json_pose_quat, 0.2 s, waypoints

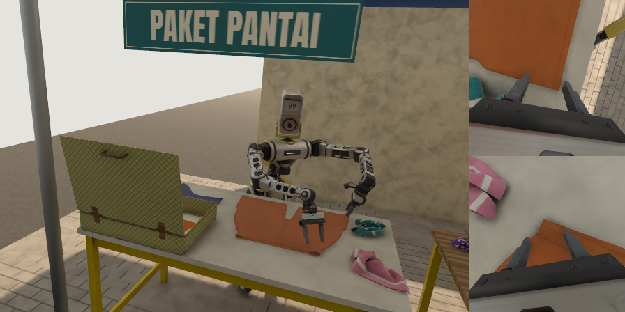R 702 -226 48, 57 -9 -82, -15 -99 0, 65. L 500 142 46, -23 -26 -94, -75 66 0, 65. Base. Camera 1753 -1113 808, -88 39 -28, 39 92 6
{"right": {"position": [0.702, -0.226, 0.048], "rotation": [0.023, 0.951, -0.071, 0.300], "gripper": 0.065}, "left": {"position": [0.500, 0.142, 0.046], "rotation": [0.160, 0.404, -0.898, 0.072], "gripper": 0.065}, "base": [0.000, 0.000, 0.000]}

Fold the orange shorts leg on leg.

{"right": {"position": [0.705, -0.227, 0.033], "gripper": 0.060}, "left": {"position": [0.501, 0.142, 0.031], "gripper": 0.060}}
